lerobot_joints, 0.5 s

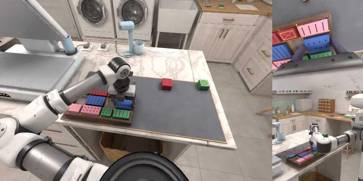R joints -83 86 86 127 90 95 136, 601 126 932, 0 -1 -100, -1 -100 1, 85. Torso joints 661. Base. Head 9 49. Camera 247 12 1450, 65 10 -75, 15 -99 0
{"j1.pos": -82.8, "j2.pos": 86.3, "j3.pos": 85.8, "j4.pos": 127.2, "j5.pos": 90.1, "j6.pos": 95.4, "j7.pos": 136.1, "grip.pos": 77, "t1.pos": 661.1, "forward.pos": 0.0, "left.pos": 0.0, "turn_left.pos": 0.0, "pan.pos": 8.6, "tilt.pos": 48.7}

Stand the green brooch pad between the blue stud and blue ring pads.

{"j1.pos": -82.5, "j2.pos": 87.3, "j3.pos": 84.0, "j4.pos": 127.1, "j5.pos": 88.2, "j6.pos": 96.3, "j7.pos": 135.8, "grip.pos": 58, "t1.pos": 661.1, "forward.pos": 0.1, "left.pos": 0.0, "turn_left.pos": 0.0, "pan.pos": 8.6, "tilt.pos": 48.7}
